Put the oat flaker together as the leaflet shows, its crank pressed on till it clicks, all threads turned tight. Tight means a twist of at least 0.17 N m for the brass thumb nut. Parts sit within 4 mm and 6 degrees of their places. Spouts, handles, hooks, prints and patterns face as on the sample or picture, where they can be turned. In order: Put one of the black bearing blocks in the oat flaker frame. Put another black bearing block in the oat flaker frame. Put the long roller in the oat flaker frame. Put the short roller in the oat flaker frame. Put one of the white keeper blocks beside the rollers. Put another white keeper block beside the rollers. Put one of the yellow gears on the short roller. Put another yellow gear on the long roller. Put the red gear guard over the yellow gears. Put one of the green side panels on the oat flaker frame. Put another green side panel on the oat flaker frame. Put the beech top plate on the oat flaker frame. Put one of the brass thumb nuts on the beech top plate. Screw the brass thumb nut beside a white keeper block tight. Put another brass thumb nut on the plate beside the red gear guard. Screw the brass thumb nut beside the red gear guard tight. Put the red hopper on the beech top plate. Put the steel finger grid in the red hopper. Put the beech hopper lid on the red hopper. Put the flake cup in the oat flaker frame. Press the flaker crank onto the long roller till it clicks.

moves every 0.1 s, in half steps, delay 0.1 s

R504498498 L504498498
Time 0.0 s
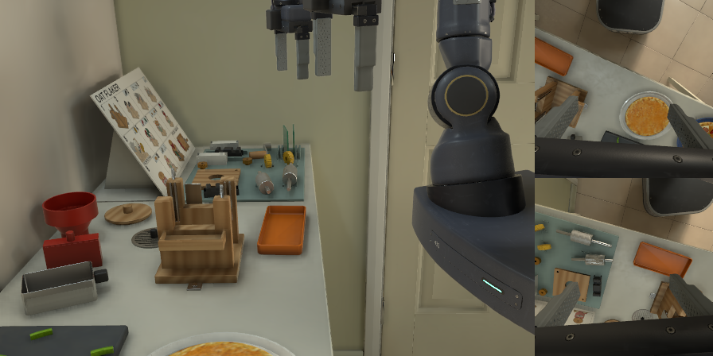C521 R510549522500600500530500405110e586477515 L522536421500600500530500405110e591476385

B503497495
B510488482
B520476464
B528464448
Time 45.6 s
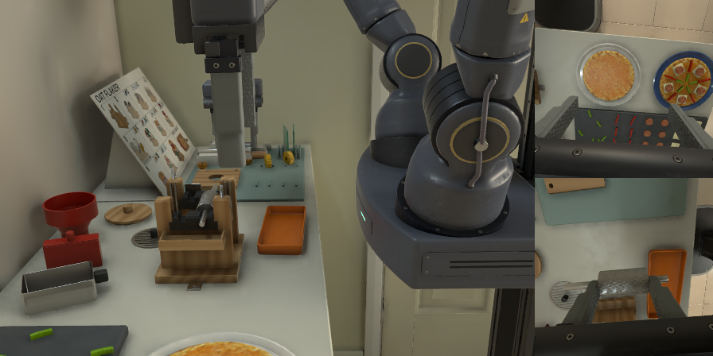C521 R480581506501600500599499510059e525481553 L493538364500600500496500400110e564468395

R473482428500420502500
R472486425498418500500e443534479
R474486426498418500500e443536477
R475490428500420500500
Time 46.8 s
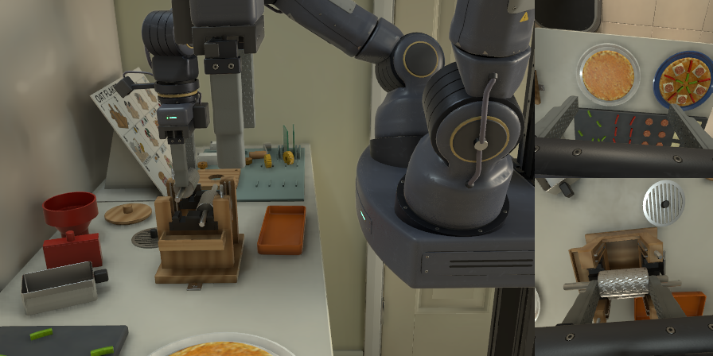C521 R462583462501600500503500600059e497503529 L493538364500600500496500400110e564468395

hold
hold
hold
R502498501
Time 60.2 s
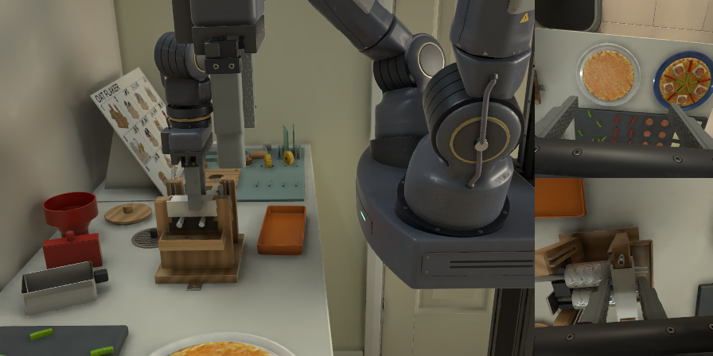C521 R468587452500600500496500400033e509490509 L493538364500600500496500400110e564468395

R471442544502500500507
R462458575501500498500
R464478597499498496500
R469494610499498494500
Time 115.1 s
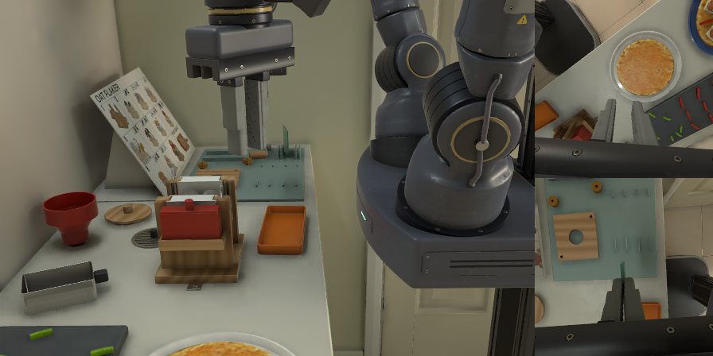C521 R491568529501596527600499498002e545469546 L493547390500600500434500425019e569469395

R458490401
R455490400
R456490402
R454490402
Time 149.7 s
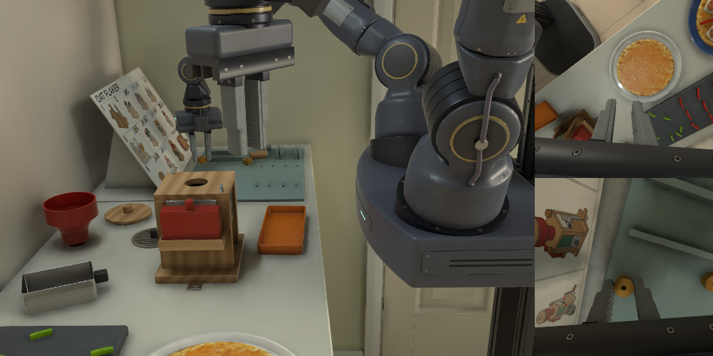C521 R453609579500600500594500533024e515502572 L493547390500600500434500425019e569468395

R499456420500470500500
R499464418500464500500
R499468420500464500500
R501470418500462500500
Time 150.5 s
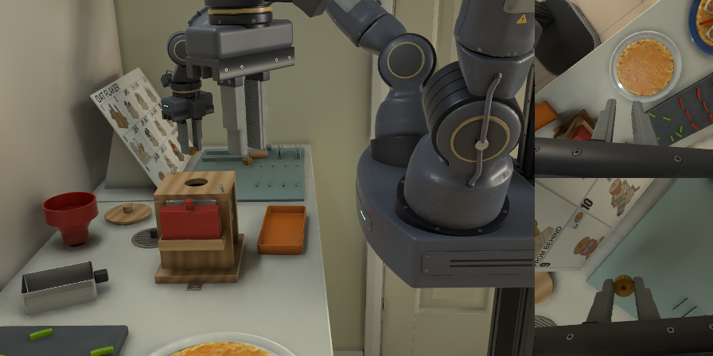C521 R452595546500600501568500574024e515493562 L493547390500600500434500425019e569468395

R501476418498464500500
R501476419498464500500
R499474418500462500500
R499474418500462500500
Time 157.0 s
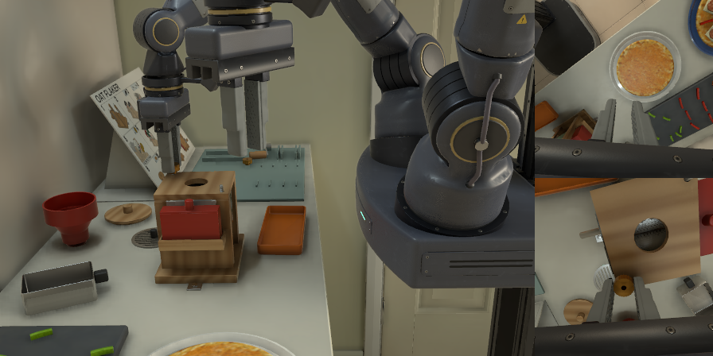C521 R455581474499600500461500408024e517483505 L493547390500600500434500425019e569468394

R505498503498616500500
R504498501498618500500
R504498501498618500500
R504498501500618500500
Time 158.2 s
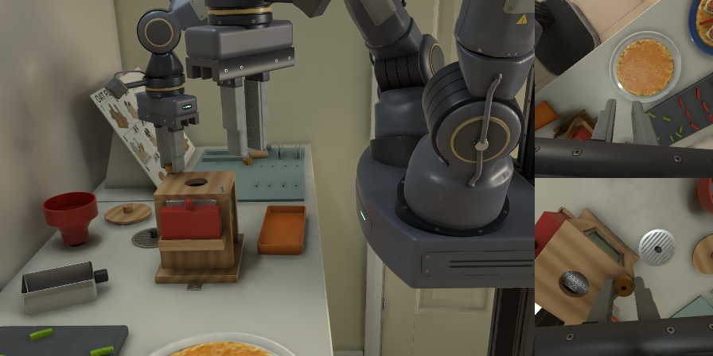C521 R455581475500600500432500573024e524486487 L493547390500600500434500425019e569468394

R502498501498518500500
R502498501500510500500
hold
hold
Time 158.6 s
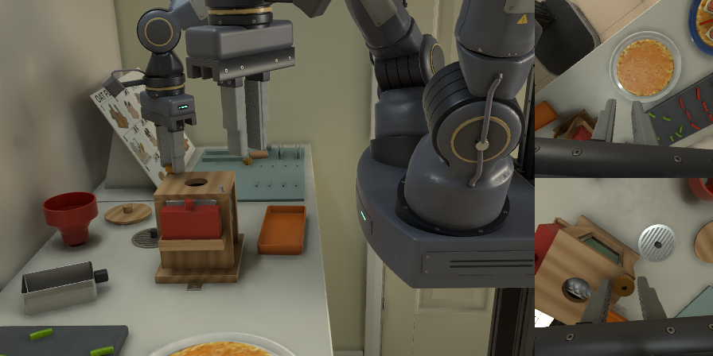C521 R455580474500600500439500579033e525486486 L493547390500600500434500425019e569468395

hold
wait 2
R503498503500476500500
R503498503500450500500
R502498501500420500500
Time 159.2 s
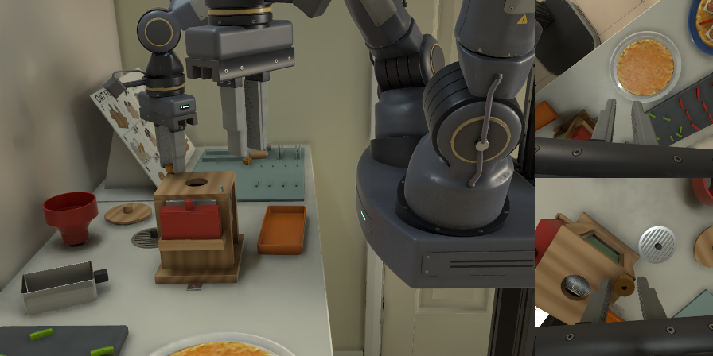C521 R455580475500600500427500568033e524485488 L493547390500600500434500425019e569468395

R502498501500396500500
R500498502500386500500
R500498502500382500500
R500498502500384500500
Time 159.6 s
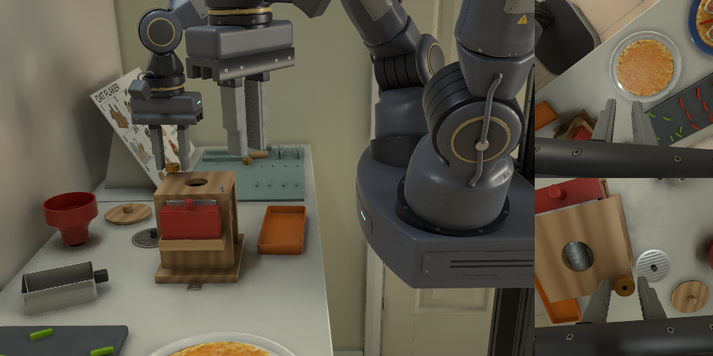C521 R455580474500600500400500497033e521484495 L493547390500600500434500425019e569468395

R502498501500382500500
R502498501498384500500
R502498501500386500500
R503498503500384500500
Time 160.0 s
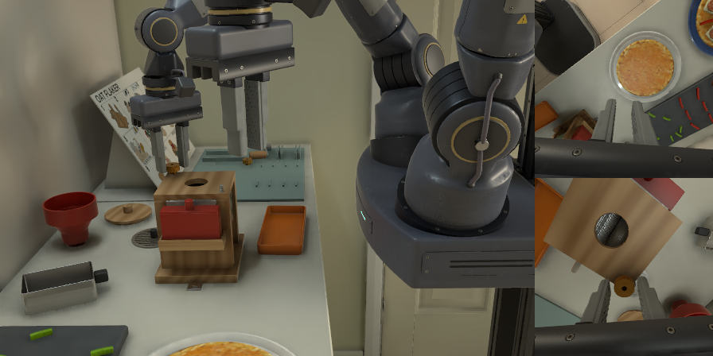C521 R455580474500600500436500423033e518483504 L493547390500600500434500425019e569468395

R502498501500384500500
R502500501500384500500
R502500501500382502500
R503498503500384500500
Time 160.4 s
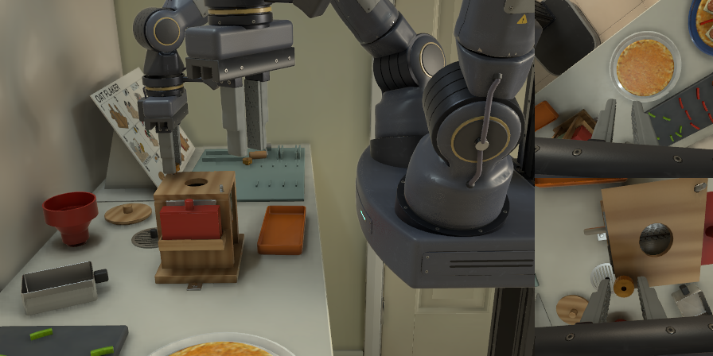C521 R455581474499600500513500401033e514484511 L493547390500600500434500425019e569468395

R503498503500384500500
R500498502500386500500
R502500501500382500500
R502500501500382500500
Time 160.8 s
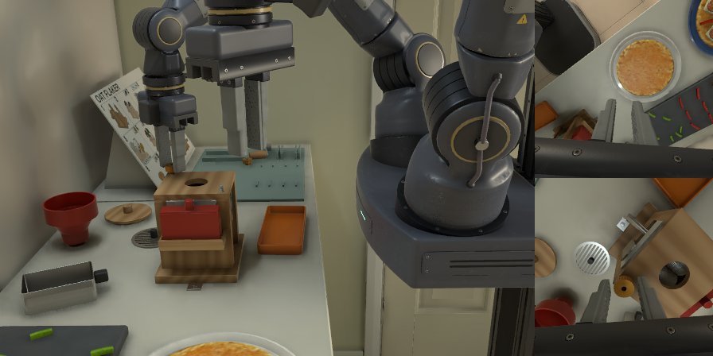C521 R455580475500600500582500443033e511486517 L493547390500600500434500425019e569468395

R502500501500384500500
R502498501500384502500
R502498501500384502500
R502498501500382500500
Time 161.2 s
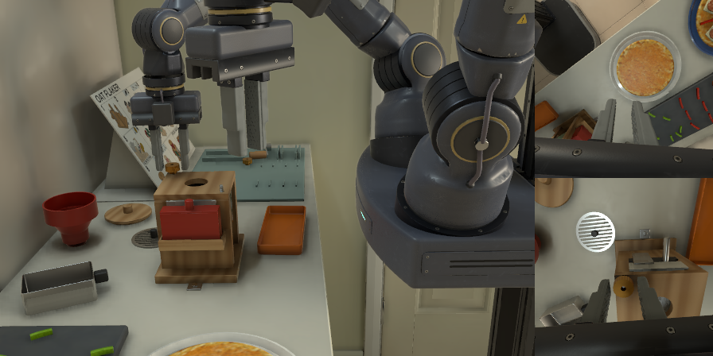C521 R455580475499600500598501522033e508488523 L493547390500600500434500425019e569468395

R502500501500382500500
R500498502500384500500
R502498501500384500500
R502500501500386500500
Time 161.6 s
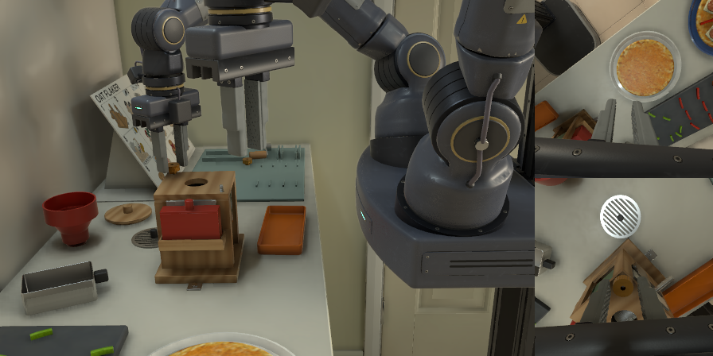C521 R455580475500600500549500587033e504492529 L493547390500600500434500425019e569468395

R502500501500388502500
R502498501500406502500
R502498501500428500500
R502498501500450500500
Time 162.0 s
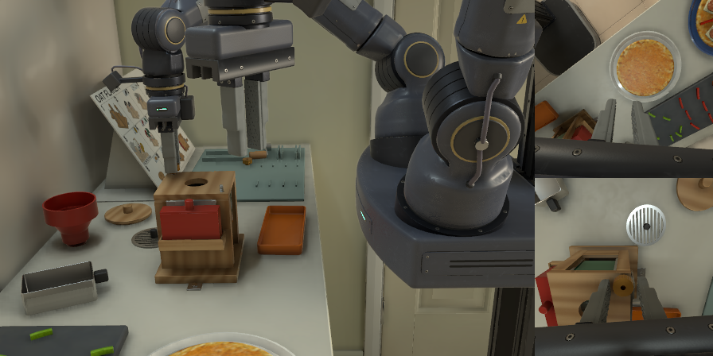C521 R455580475500600500483500599033e502495532 L493547390500600500434500425019e569468395

R502500501500464500500
R502498500500470500500
R502500501500472500488
R500498502500476500500
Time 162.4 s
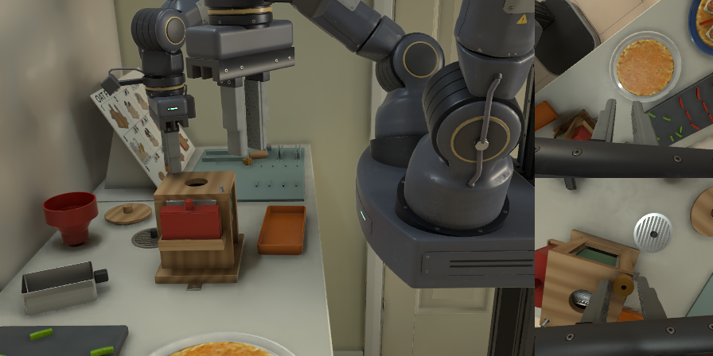C521 R455580474500600500460500592033e501497533 L493547390500600500434500425019e569468395

R502498501500482500500
R502498501
hold
hold
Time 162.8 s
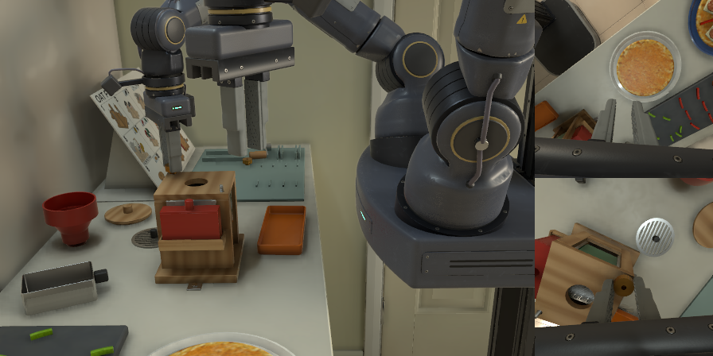C521 R455580474500600500453500588024e501497534 L493547390500600500434500425019e569468395

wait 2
R502500501500524500500
R502500501500550500500
R502500501500580500500
R502500501500602500500
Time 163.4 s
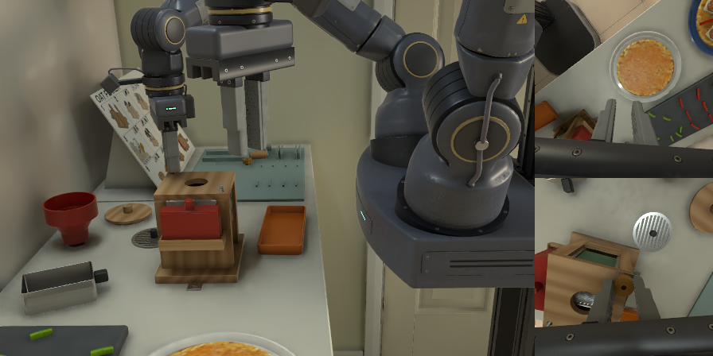C521 R455580474500600500483500599024e502495532 L493547390500600500434500425019e569468394

R502500501498616500500
R503500503498616500500
R503500503500616500500
R503498503500618500500
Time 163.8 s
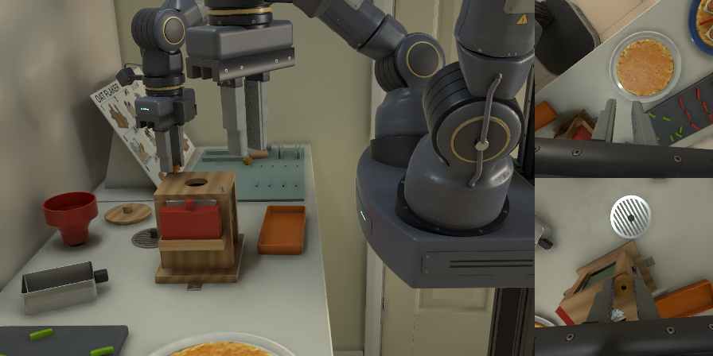C521 R455580474500600500561500579024e505491527 L493547390500600500434500425019e569468394

R503498503500616500500
R503498503500616500500
R503498503500618500500
R503498503500616500500
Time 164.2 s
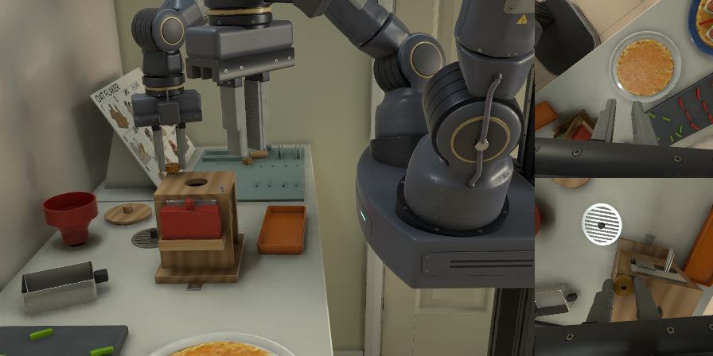C521 R455580474500600500600501508024e508488522 L493547389500600500434500425019e569468394

R503498503500616500500
R503498503500616500500
R505498503500618498500
R505498503500616498500
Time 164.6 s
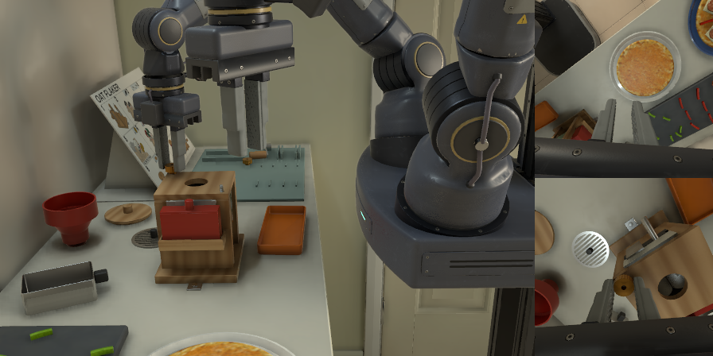C521 R455580474499600500573500431024e512485516 L493547390500600500434500425019e569468394

R505498503500616498500
R505498503500616500500
R505498503500616500500
R505498503498616499500
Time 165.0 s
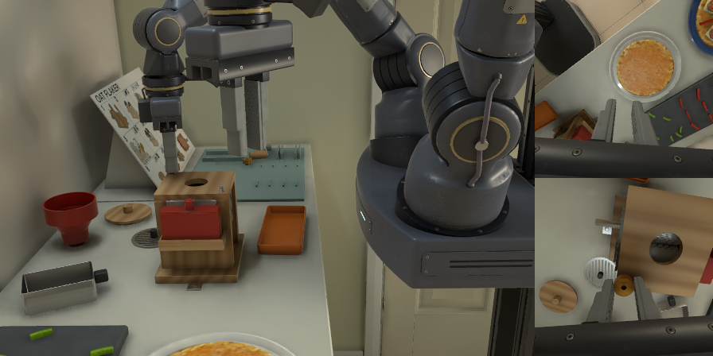C521 R455580474499600500499500400024e515484509 L493547390500600500434500425019e569468394

R505498503498618499500
R505498503500618500500
R505498503500618500500
R504498501500618500500
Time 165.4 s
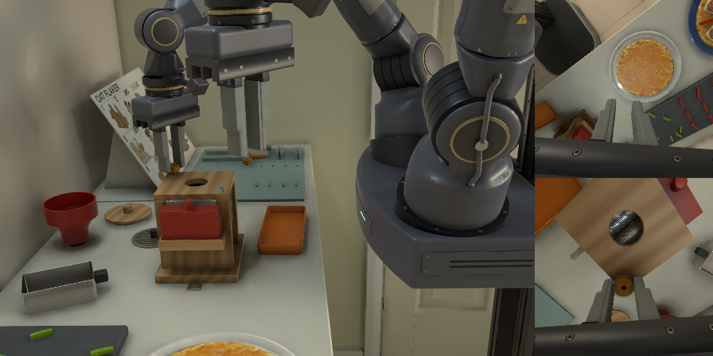C521 R455581474499600500425499434024e518483502 L493547390500600500434500425019e569468394

R504498501500618500500
R504498501500616500500
R504498501500616500500
R504498501498612500500
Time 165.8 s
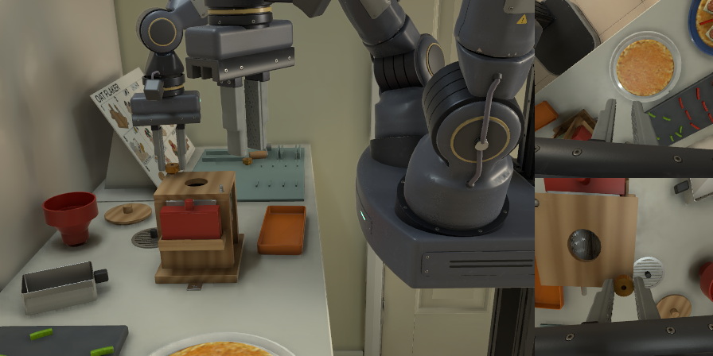C521 R455581475499600500401499511024e522484494 L493547390500600500434500425019e569468394

R504498501498594500500
R502498501500572500500
R502498501500550498500
R502498501500536500500
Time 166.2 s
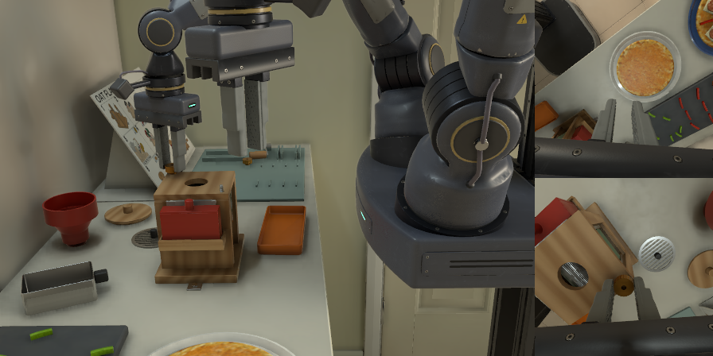C521 R455581474499600500421500562024e524485489 L493547390500600500434500425019e569468394

R502498501500530500500
R502498501500528500510
R502498501500524500509
R502498501500518500500
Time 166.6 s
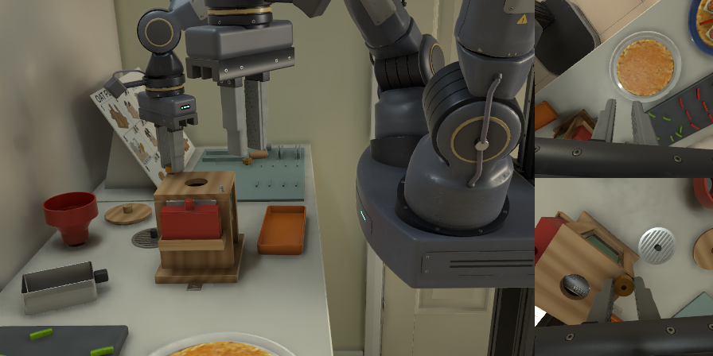C521 R455581474499600500435500576031e524486487 L493547390500600500434500425019e569468395

hold
R503498503500502500500
Re501502494
hold
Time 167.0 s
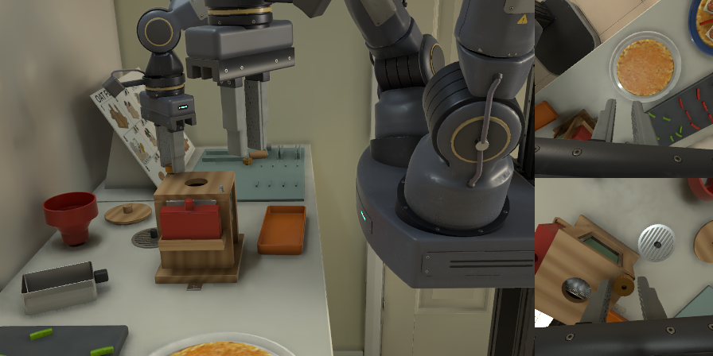C521 R455580475500600500439500579033e525486486 L493547390500600500434500425019e569468395

hold
R502500501
hold
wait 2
R502498501500476500500
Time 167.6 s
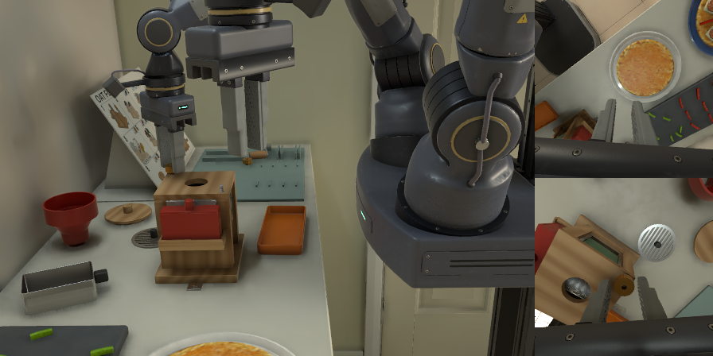C521 R455580474500600500438500579033e525486486 L493547390500600500434500425019e569468395

R502498501500450500500
R500498502500420500500
R500498502500398500500
R501498504500388500500
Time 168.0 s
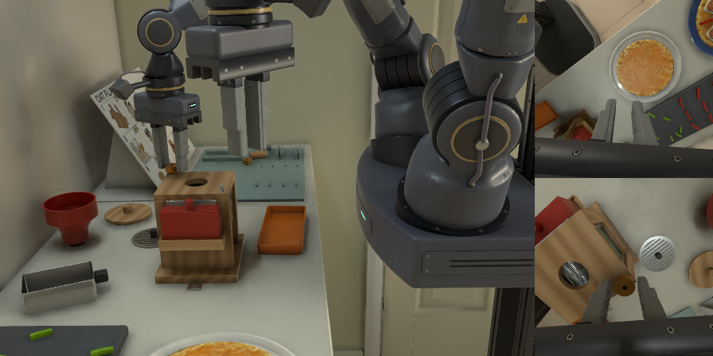C521 R455580474500600500407500538033e523485491 L493547390500600500434500425019e569468395

R503498503500384500500
R502498501498382500500
R502498501500384500500
R502498501500384500500
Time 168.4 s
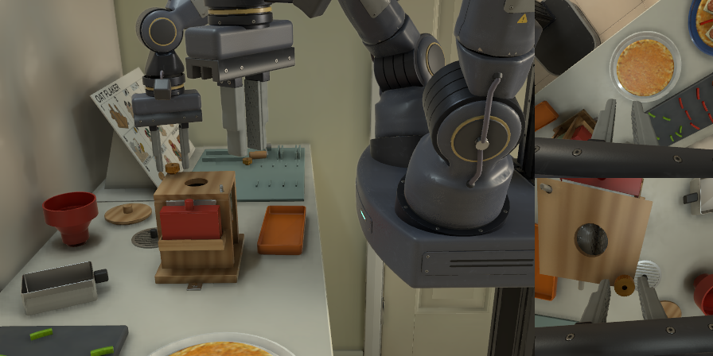C521 R455580475500600500410500457033e519483499 L493547390500600500434500425019e569468395

R502498501500384500500
R502498501500382500500
R502500501500382500500
R502500501500382500500
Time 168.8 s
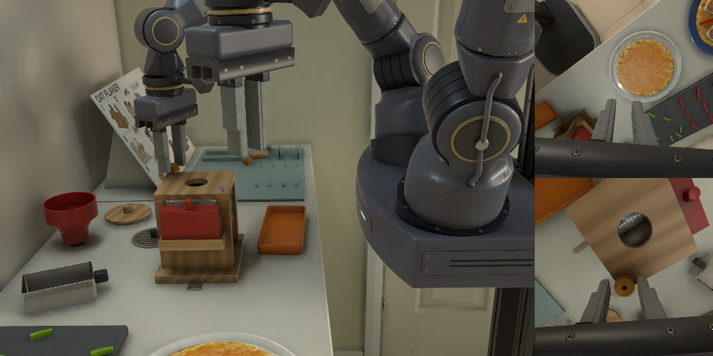C521 R455580474500600500472500404033e516483507 L493547390500600500434500425019e569468395

R501498504500386500500
R503498503500382500500
R502498501500384500500
R502498501500384502500
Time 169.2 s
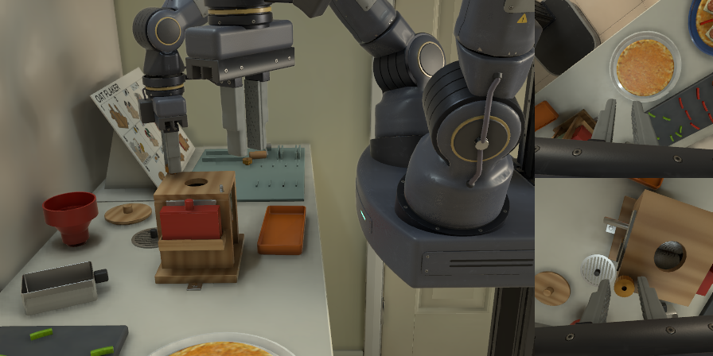C521 R455580475500600500552500415033e513485514 L493547390500600500434500425019e569468395

R500498502500384502500
R502500501500384500500
R502500501500384500500
R502500501500384500500
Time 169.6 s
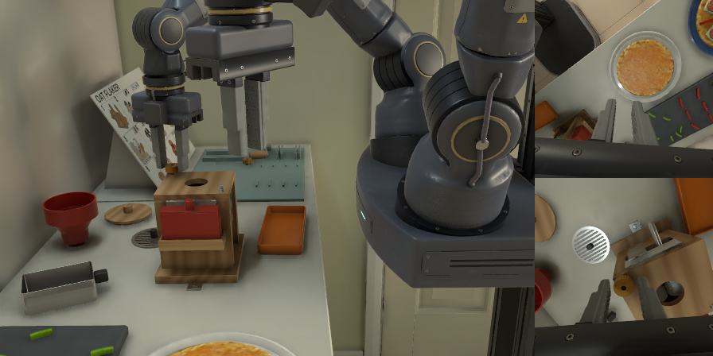C521 R455580475500600500598500482033e509487520 L493547390500600500434500425019e569468395

R502498501500384500500
R502498501500384500500
R502498501500384500500
R502500501500384502500
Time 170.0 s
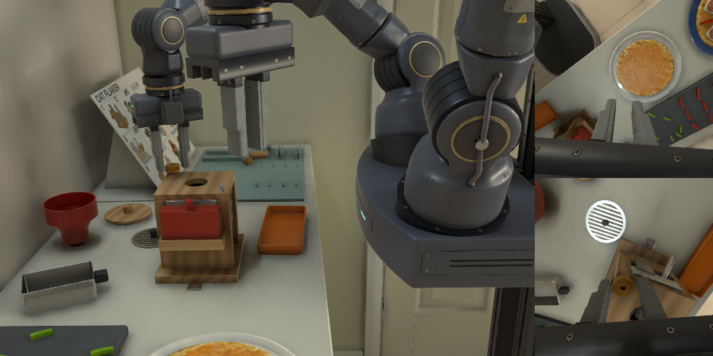C521 R455580474500600500580500560033e506490526 L493547390500600500434500425019e569468395

R502500501500384502500
R502500501500382500500
R502498501500388500500
R502498501500406500500
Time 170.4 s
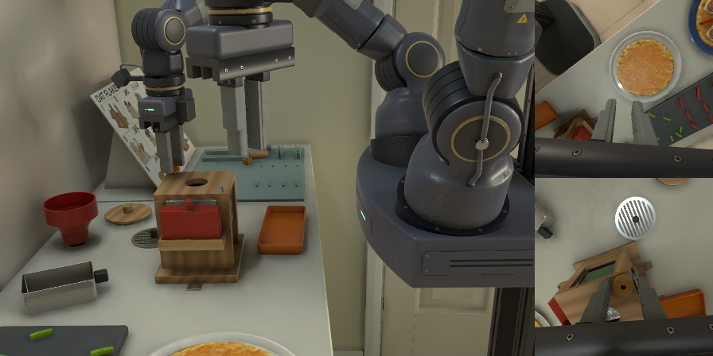C521 R455580475500600500510500599033e503494531 L493547390500600500434500425019e569468395

R502498501500428502500
R502500501500450500500
R502500501500464500500
R502498501500470500500
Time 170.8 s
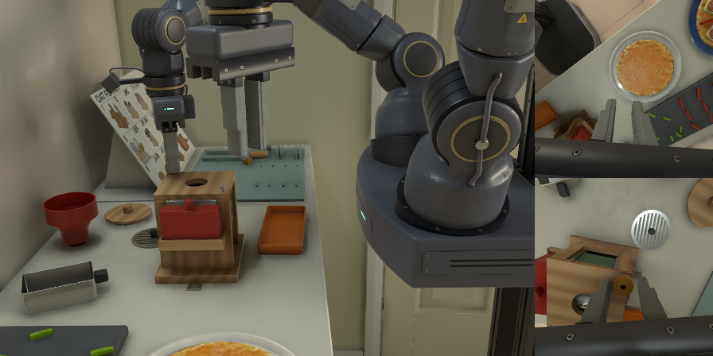C521 R455581475500600500470500595033e502496533 L493547390500600500434500425019e569468395

R502498501500472500487
R502498501500478500500
R500498502500484500500
hold
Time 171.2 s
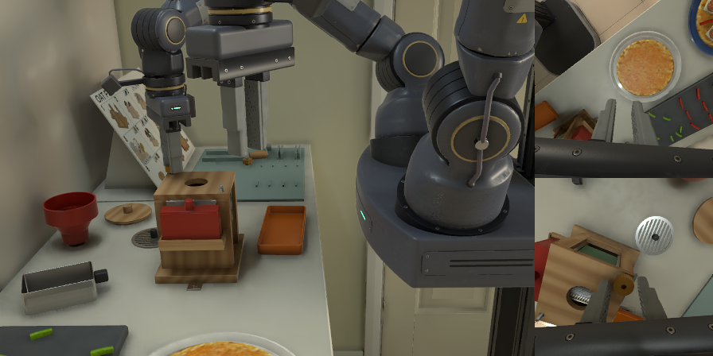C521 R455580475500600500454500589027e501497534 L493547390500600500434500425019e569468395

R502500501500496500500
hold
hold
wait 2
R502500501500524500500
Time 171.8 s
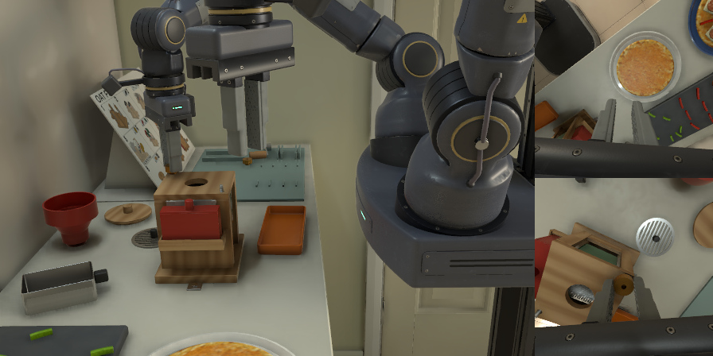C521 R455580474500600500453500588024e501497534 L493547390500600500434500425019e569468395

R502500501500552500500
R502500501500582500500
R502500501500602500500
R502500501500614500500
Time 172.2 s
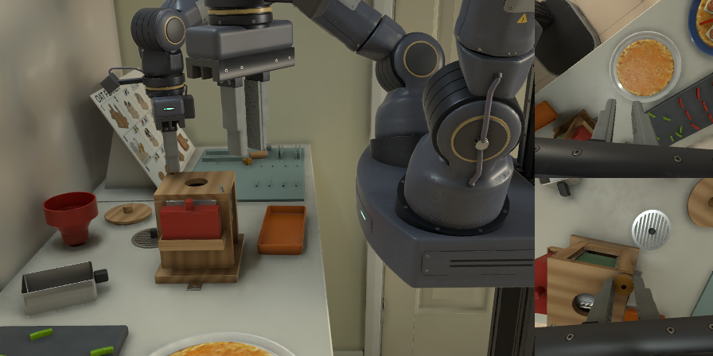C521 R455580474500600500493500600024e503494531 L493547390500600500434500425019e569468395

R500500502500616500500
R501500504500616500500
R501498504500616500500
R503498503500616500500
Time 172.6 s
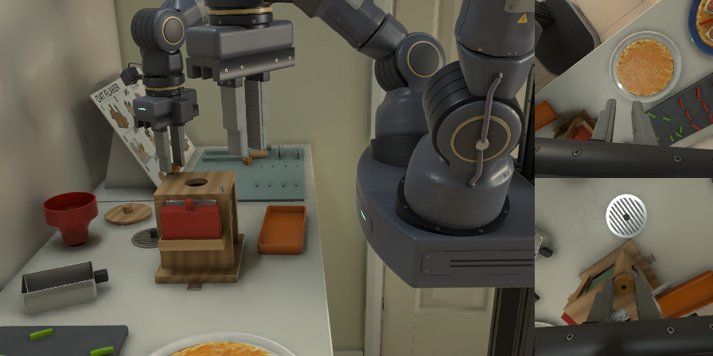C521 R455580474500600500569500573024e506490526 L493547389500600500434500425019e569468395

R503498503500618500500
R503498503500618500500
R503498503500616500500
R503498505500614500500
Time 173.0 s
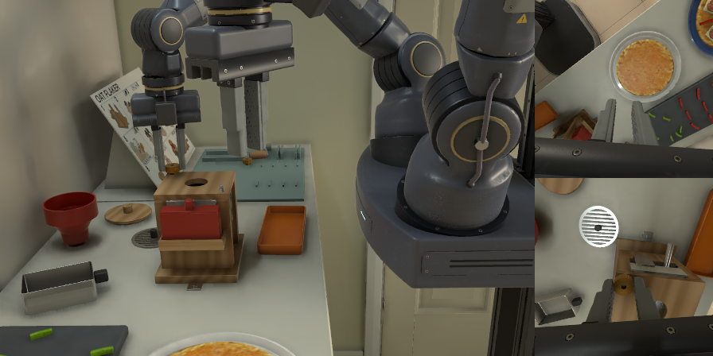C521 R455580474500600499600500497024e509487520 L493547389500600500434500425019e569468394

R503498505500616500500
R505498505500618500500
R505498505500618500500
R505498503500618498500
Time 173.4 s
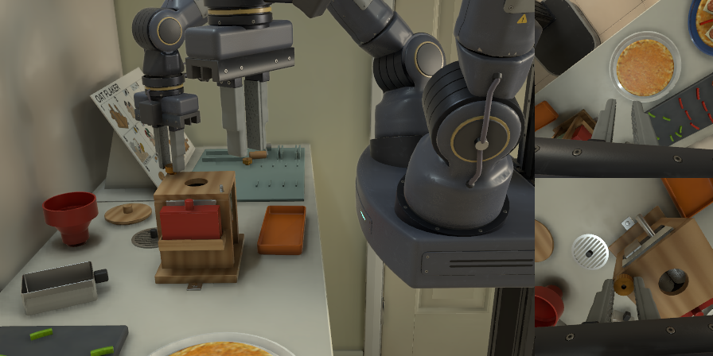C521 R455580474499600499566500425024e513485515 L493547389500600500434500425019e569468394

R505498503501618498500
R505498503500618498500
R505498503500612498500
R505498503500592498500
